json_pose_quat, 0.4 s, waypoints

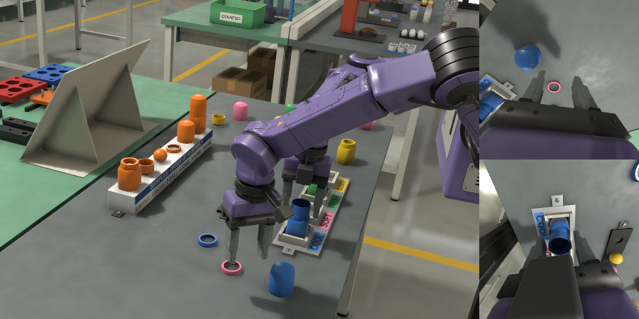R 410 200 81, 0 0 -100, 100 1 0, 57. L 476 417 88, 0 0 -100, 80 60 0, 53. Base. Camera 318 1276 682, 19 -88 -42, -96 -25 9
{"right": {"position": [0.410, 0.200, 0.081], "rotation": [0.001, -0.703, -0.711, 0.000], "gripper": 0.057}, "left": {"position": [0.476, 0.417, 0.088], "rotation": [0.001, 0.450, 0.893, 0.000], "gripper": 0.053}, "base": [0.000, 0.000, 0.000]}

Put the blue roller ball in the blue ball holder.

{"right": {"position": [0.409, 0.200, 0.093], "rotation": [0.004, -0.704, -0.711, 0.001], "gripper": 0.056}, "left": {"position": [0.477, 0.417, 0.088]}}
